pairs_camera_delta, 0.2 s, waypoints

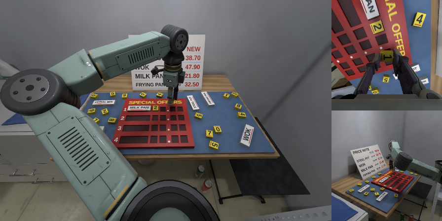R 26 -54 563, 0 69 72, 29 -69 66, 31. Base. Head 4 46. Camera 460, 0 -70 -72

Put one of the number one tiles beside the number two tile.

position x=-33 y=+8 z=+3 rotation rx=+0.0 ry=-11.4 rz=-11.4 grip=-31 | base forward=+0 left=+0 turn_left=+0.0
